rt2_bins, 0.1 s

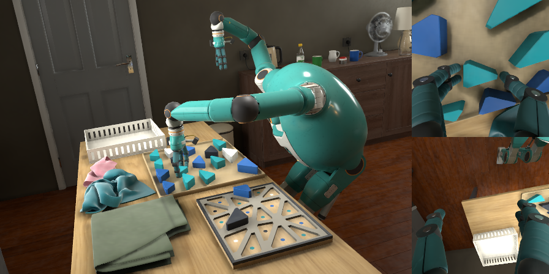R 299 -400 1093, 0 0 -100, 0 100 0, 126, tips 0 -75 146, 12 74 147, -12 74 147. L 599 184 791, 0 0 -100, 35 94 0, 70, tips 0 44 145, 12 -43 147, -12 -43 147. Base. Camera 658 1480 1361, -12 -94 -33, -98 16 -9

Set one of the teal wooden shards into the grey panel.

0 128 128 128 128 128 128 0 128 128 128 128 128 128 128 128 128 128 128 128 128 128 128 134 128 128 128 128 128 128 128 128 128 128 128 128
